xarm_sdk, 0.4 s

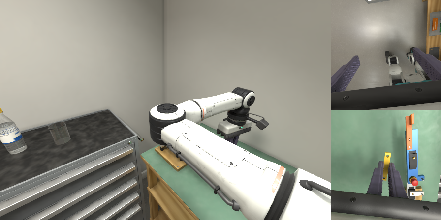R 314 -546 140, 0 0 -100, 26 97 0, 12. L 409 163 319, 0 0 -100, 0 -100 0, 128. Base. Head -40 25. Camera 141 -59 561, 70 -58 -42, -64 -77 0
right.set_servo_cartesian([314.0, -546.0, 140.2, -179.9, -0.2, 164.9])
right.set_gripper_position(79)
left.set_servo_cartesian([409.4, 163.4, 318.6, -179.9, 0.0, 0.1])
left.set_gripper_position(850)
base.move(0.0, 0.0, 0.0)
head.move(-39.9, 25.1)

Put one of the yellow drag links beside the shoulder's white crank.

right.set_servo_cartesian([421.8, -499.7, 150.5, -180.2, 0.2, 172.5])
right.set_gripper_position(3)
left.set_servo_cartesian([409.3, 163.3, 318.7, -180.0, 0.0, 0.1])
base.move(0.1, -0.1, 0.0)
